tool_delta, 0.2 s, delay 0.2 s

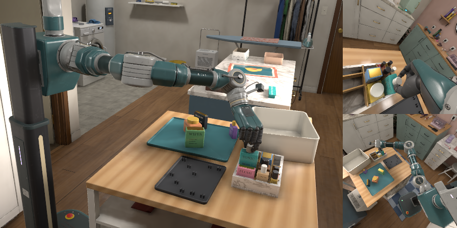R 279 481 948, 3 100 -2, 40 -3 -91, 9, tips 15 30 124, 16 63 125, 7 45 63, -10 43 56, -22 41 51. Base. Camera 618, 2 37 93, 100 -4 0

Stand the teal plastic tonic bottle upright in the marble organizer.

R500500511500500500491t502518495i503484494m500500500r500500500l501499501 B500500500
